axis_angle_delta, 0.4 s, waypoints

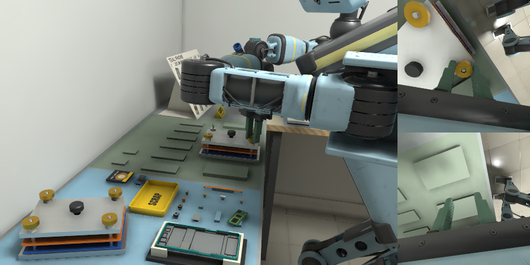R 443 -355 885, 0 0 -100, -99 -14 0, 38. L 356 -80 846, 0 1 -100, -80 60 1, 29. Base. Camera 113 894 1221, 38 -86 -35, -91 -42 3

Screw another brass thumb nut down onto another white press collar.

right position: 0.0 0.0 0.0; rotation: -0.85 0.12 0.51 0.1
left position: -0.1 -0.1 0.0; rotation: -0.01 0.01 -1.00 50.5; gripper: 1.9
base: 0.0 0.0 0.0
